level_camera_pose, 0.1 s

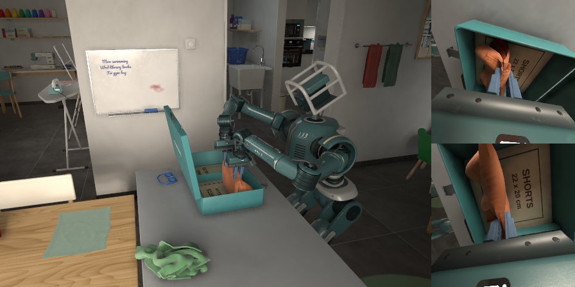R 57 629 1350, 6 98 -20, -95 0 -30, 9. L 95 628 1221, -7 97 23, -95 0 -30, 13. Base. Camera 1550, 0 36 93, 100 0 0
R514657588506598480405500470009 L524657555493597523405500470013 B500500500

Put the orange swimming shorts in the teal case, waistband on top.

R511660587506598480404500470007 L520660554493597522405500469009
